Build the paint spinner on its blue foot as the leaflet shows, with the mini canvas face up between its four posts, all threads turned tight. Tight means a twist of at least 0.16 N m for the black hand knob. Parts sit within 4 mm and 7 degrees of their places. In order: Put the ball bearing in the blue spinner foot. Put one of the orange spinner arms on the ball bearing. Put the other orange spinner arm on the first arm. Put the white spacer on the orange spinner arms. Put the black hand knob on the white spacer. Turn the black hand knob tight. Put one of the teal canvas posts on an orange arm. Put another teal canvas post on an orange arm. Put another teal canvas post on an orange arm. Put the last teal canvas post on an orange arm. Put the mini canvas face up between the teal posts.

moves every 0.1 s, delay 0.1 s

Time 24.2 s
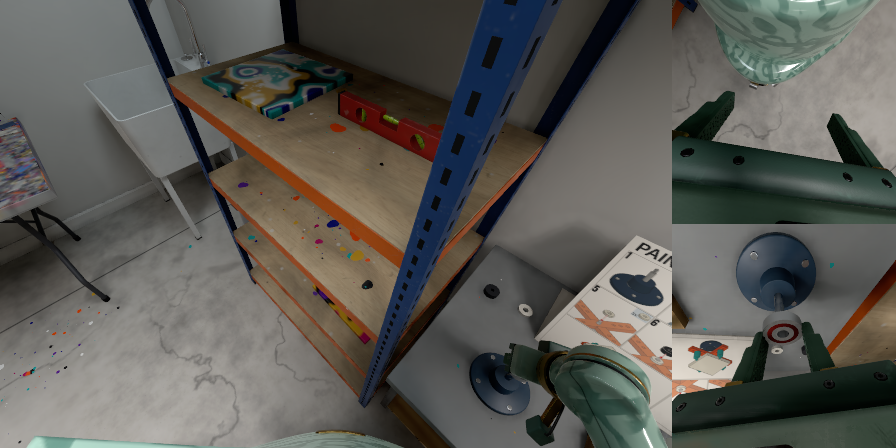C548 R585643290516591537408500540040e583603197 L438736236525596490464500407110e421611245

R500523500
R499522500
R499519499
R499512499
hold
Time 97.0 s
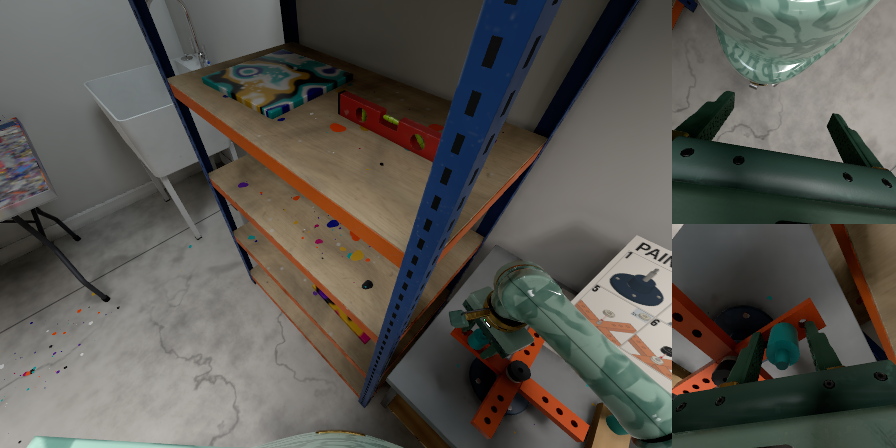C548 R570650302500600500463500593048e604598238 L438736236525596490464500407110e421611245

hold
R500497500
R500485501
R501470500
R508458497
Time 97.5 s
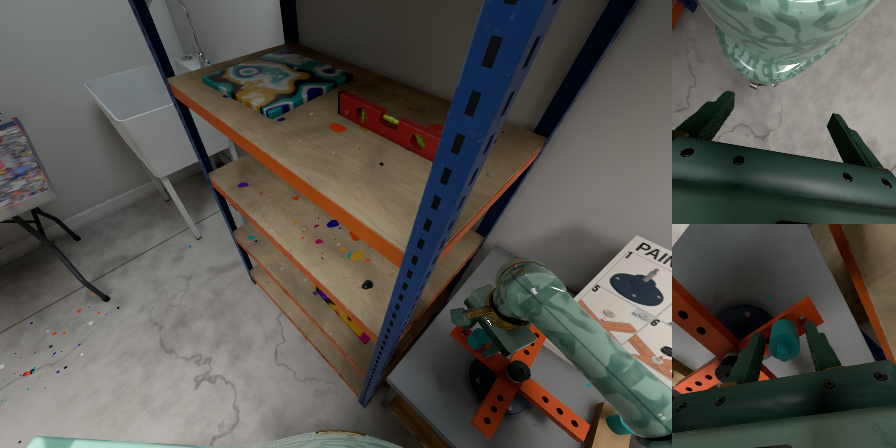C548 R570646302500600500463500593048e605597238 L438736236525596490464500407110e421611245

R516454491e528475501
R531463483501498498500e531471486
R543477475502496496500e531469469
R550490471502496495500e528469457
R551496470502497495500e521470453
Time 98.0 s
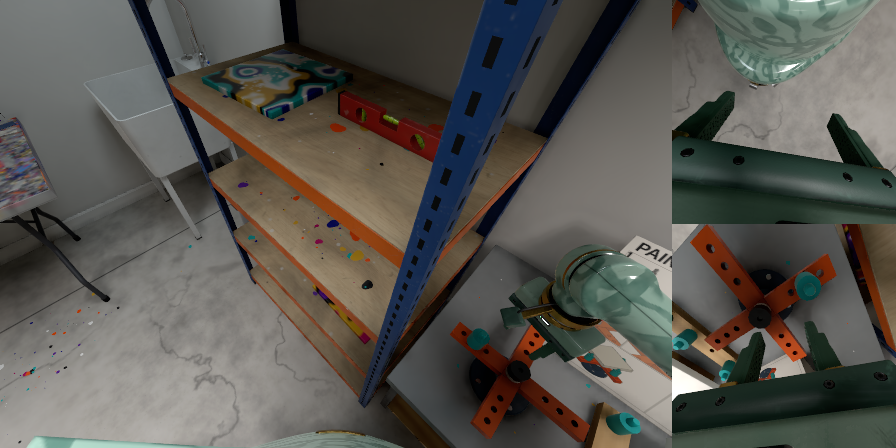C548 R581629296503600502461499592048e618584233 L438736236525596490464500407110e421611245

R552499470501497494500e514473451
R552500470501496494500e503481449
R552500469501496495500e492491447
R552501469502497495500e483500449
R552507470502497494500e476507454
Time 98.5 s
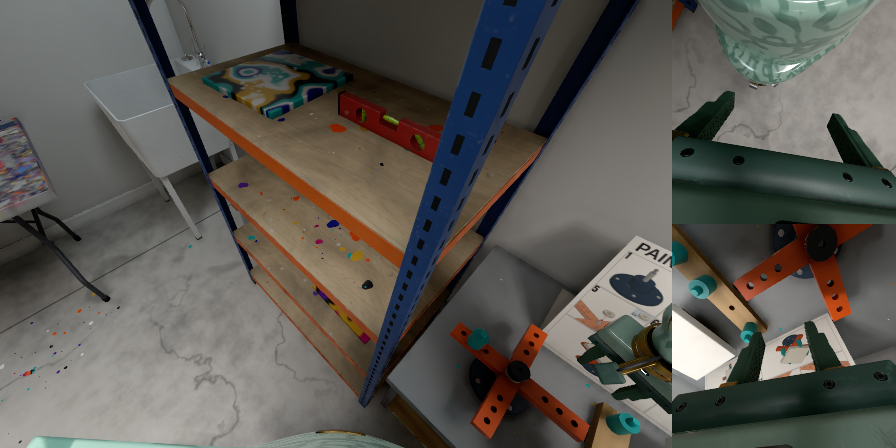C548 R610628279511599507454499589048e623574207 L438736236525596490464500407110e422611245

R548516471502497493497
R538530476
R527541482500499497500
R514541490
R505533496
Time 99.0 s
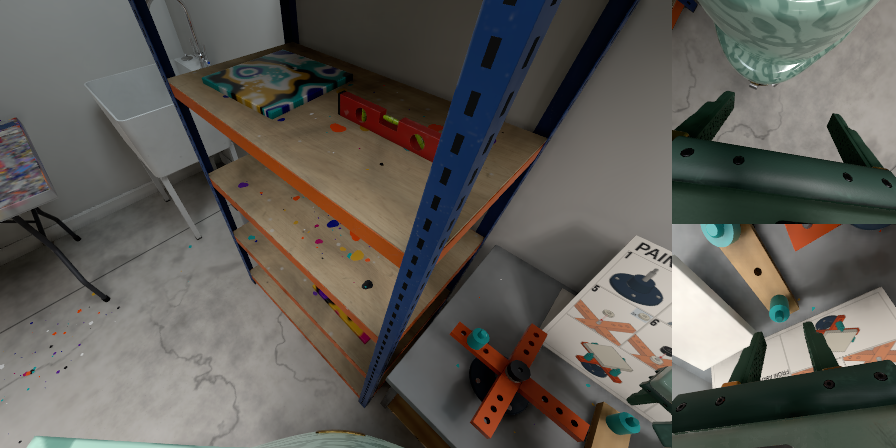C548 R630641268517598510451500587045e611579191 L438736236525596490464500407110e421611245

R500519499
hold
hold
hold
R503513501
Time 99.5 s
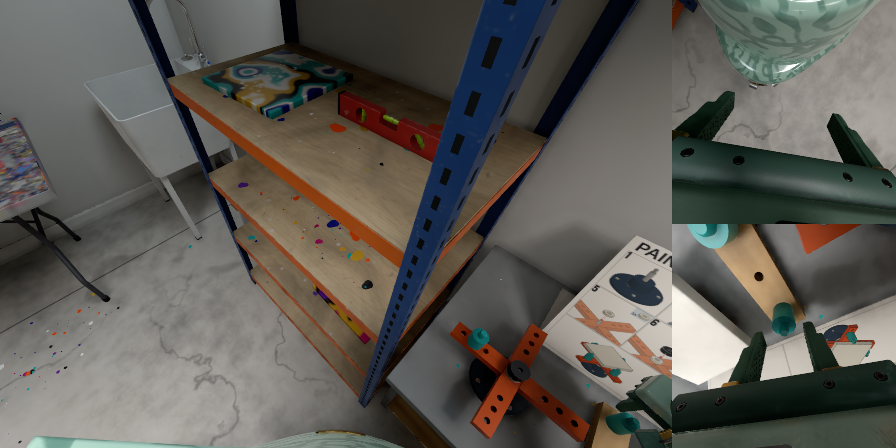C548 R630648268518598510451500587045e608583191 L438736236525596490464500407110e421611245

R505527502
R505532502
R504527502
R503516501
R501506500
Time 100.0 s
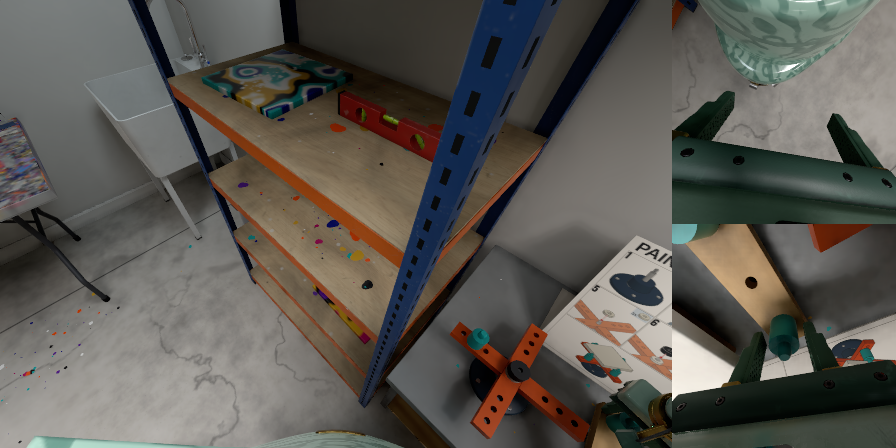C548 R632661269518598510451500587045e606587194 L438736236525596490464500407110e421611245

hold
hold
R500499500500500500460
R500499500500500500460
R500500500500500500466
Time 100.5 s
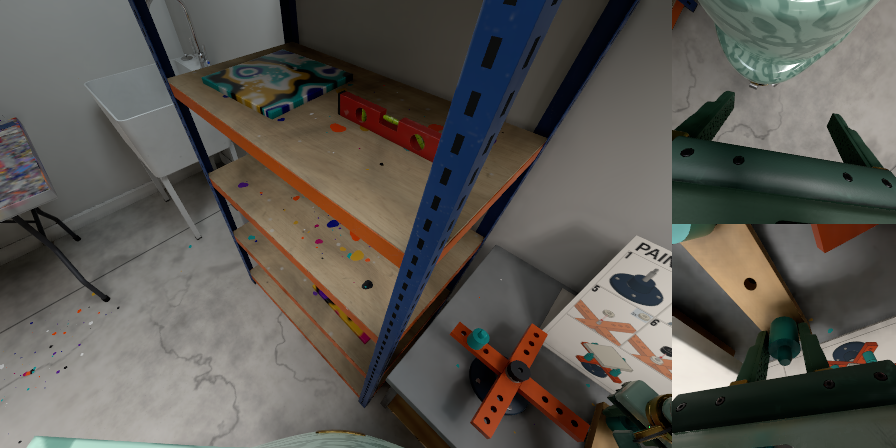C548 R632661269518598510451500587031e605588195 L438736236525596490464500407110e421611245

R500500500
R500497501
R499487502
R496475505
R485471516500504500500
R474473527500508500500
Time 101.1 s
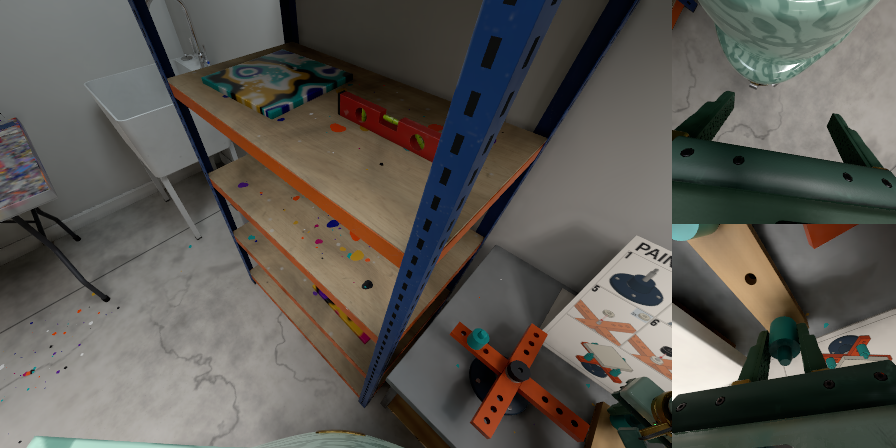C548 R632656270518598511451500587031e607586194 L438736236525596490464500407110e421611245

R467478535500511500500
R465482537500512500500
R464484538500512500500
R464484538500512500500
R464486537500513500500
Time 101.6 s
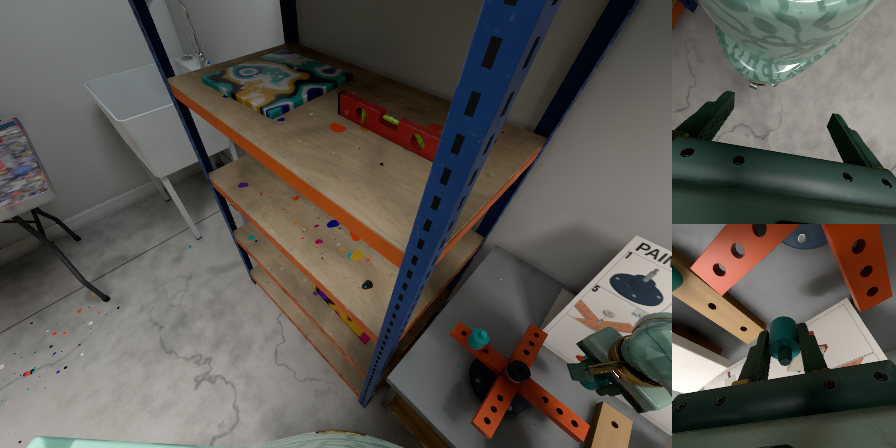C548 R616645286520598507468500595031e607593209 L438736236525596490464500407110e421611245

R466489535500513500500
R474498527500508500500
R483505518501503500500
R491506508
hold
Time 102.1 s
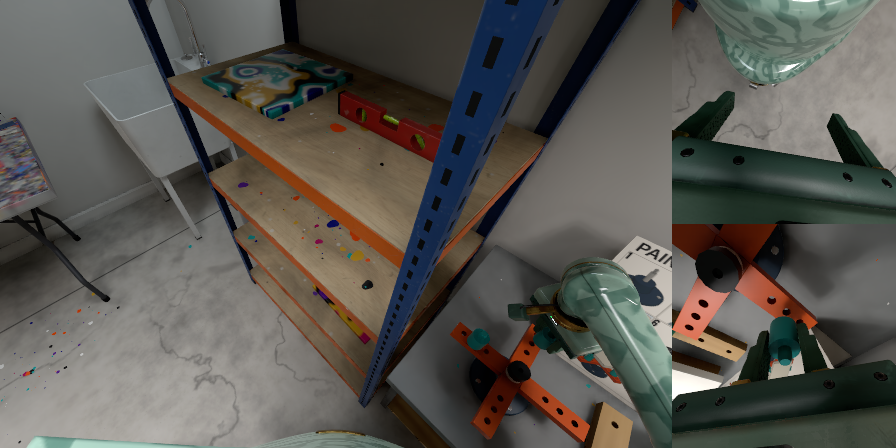C548 R601642301521598503484501599031e601601228 L438736236525596490464500407110e421611245

hold
hold
R502503499
R503505499
hold
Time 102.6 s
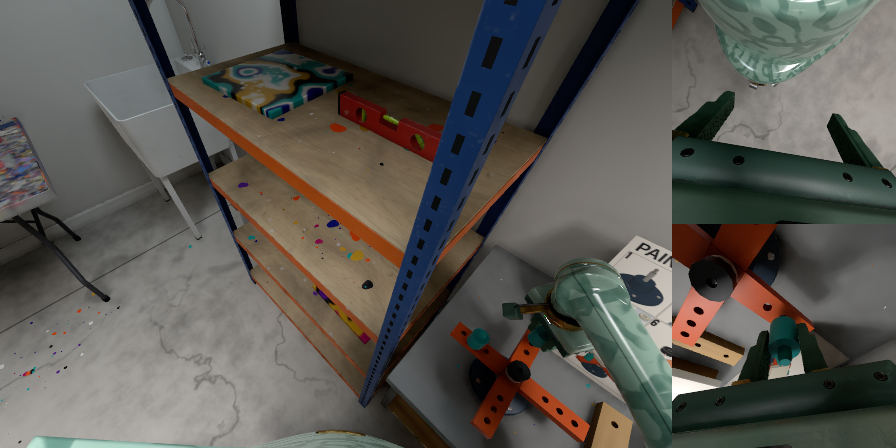C548 R600643302521598504484500599031e600601229 L438736236525596490464500407110e421611245

R501502499
R500505499
R500509500
R500511500
R500511500
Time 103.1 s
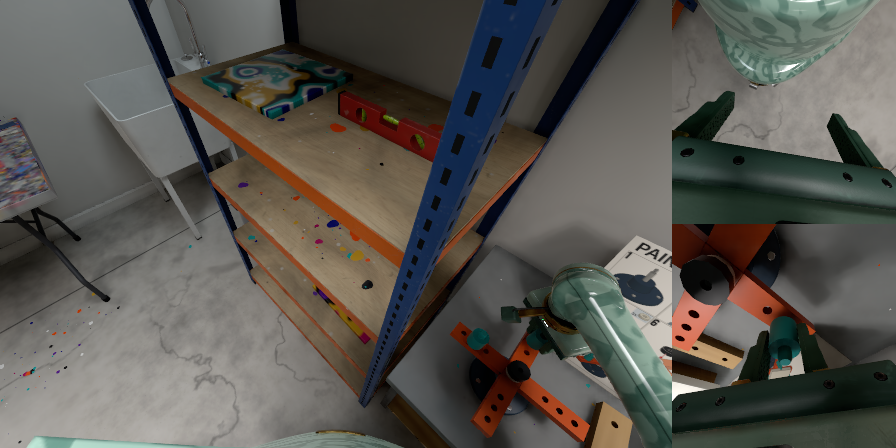C548 R601646302521598504484500599031e600601228 L438736236525596490464500407110e421611245

hold
R499502500
hold
hold
hold
R500500499500500500517
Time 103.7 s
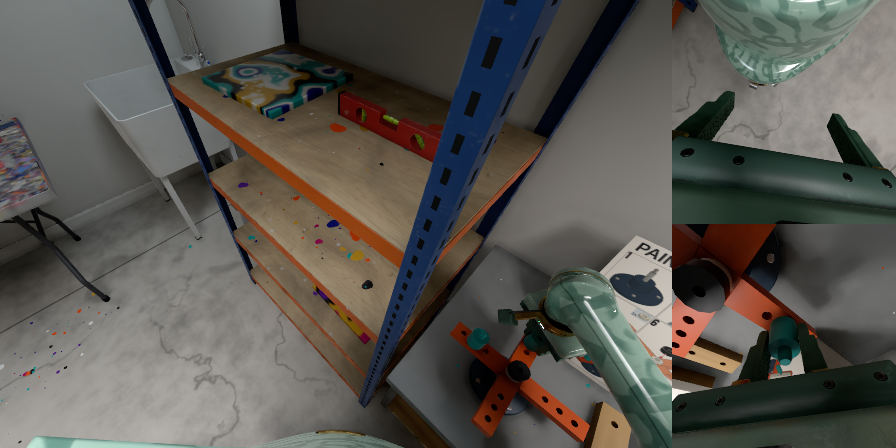C548 R601649302521598504484500599031e600601228 L438736236525596490464500407110e421611245

hold
hold
hold
R500492500
R500478501
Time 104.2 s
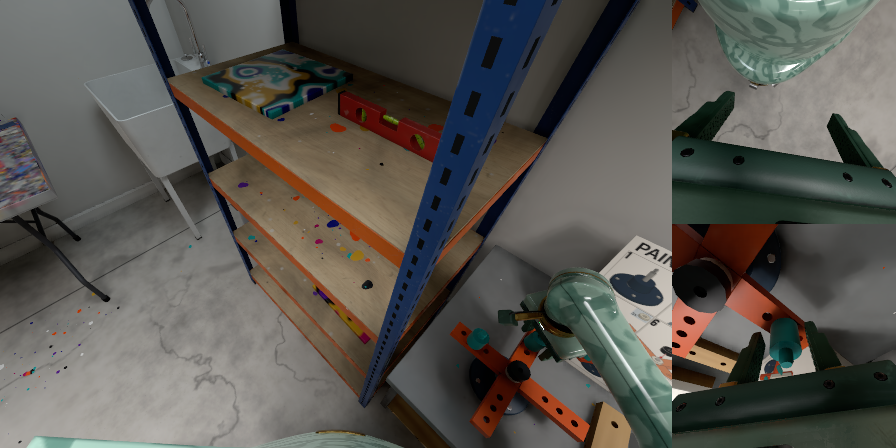C548 R601649302521598504484500599048e600601228 L438736236525596490464500407110e421611245

R501463498
R503452493
R509453481499501502500e534474492
R515463466499501504500e552455474
R518477453498501505500e542455456
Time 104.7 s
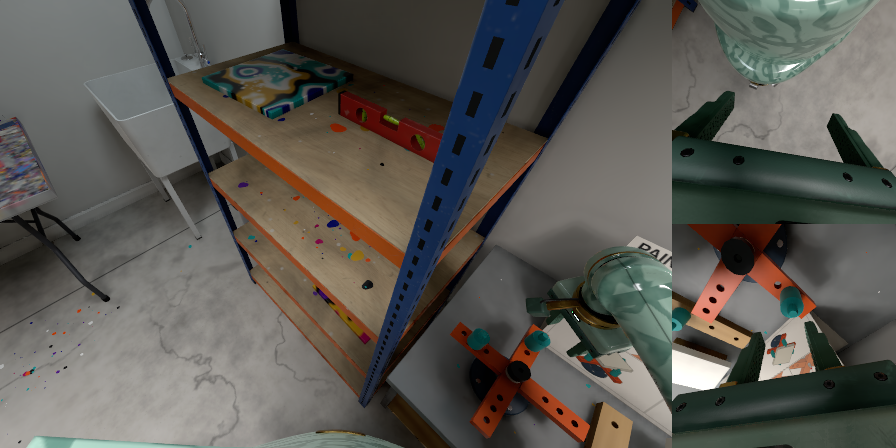C548 R602631298520598504484499599048e606597227 L438736236525596490464500407110e422611245

R518489447498501506500e514474445
R519496446498502506500e491491440
R520500444498502506500e477498441
R521500444498501505500e470499444
R522500443498501505500e467498450
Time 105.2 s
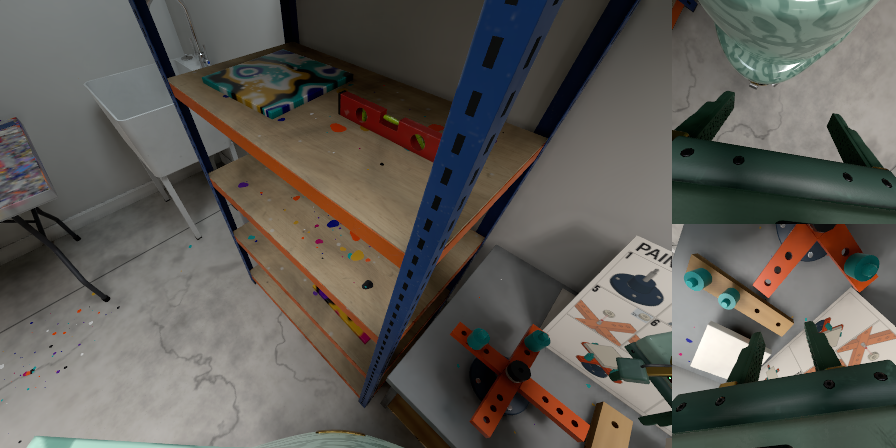C548 R613625269509600502486499599048e611585200 L438736236525596490464500407110e421611245

R521504444498502505497e463501458
R520512445498502505500e460505467
R517525454498501505500e457513480
R512539465e455523496
R507543479e460525507
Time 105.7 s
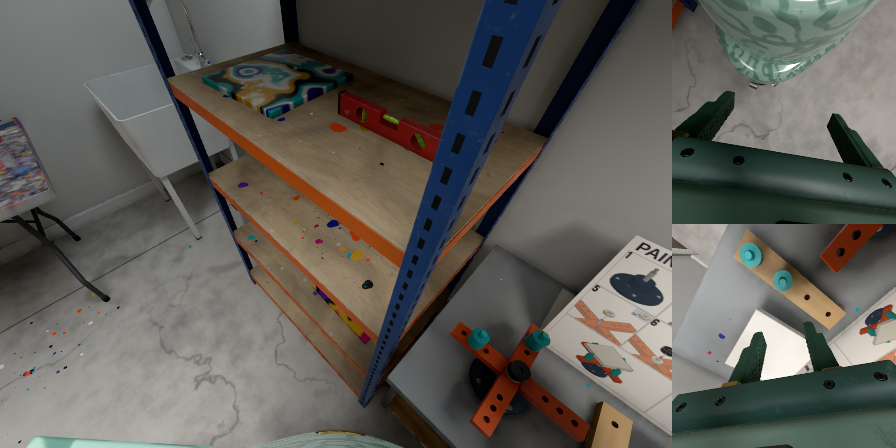C548 R623632244500600501488499599045e591588181 L438736236525596490464500407110e421611245

R502539489e471521510
R500526496e483513508
Re492506504
hold
R500500499
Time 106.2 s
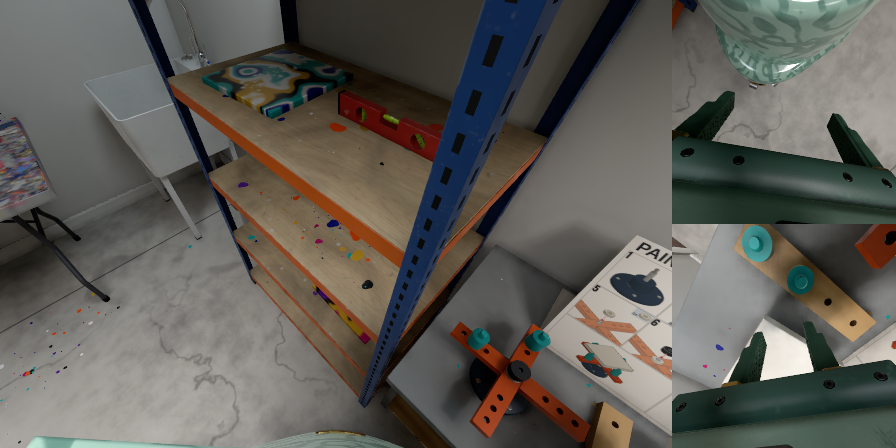C548 R624645240500600500488500599045e578596184 L438736236525596490464500407110e421611245

hold
R500500500
B499503500
B497510500
B495521501
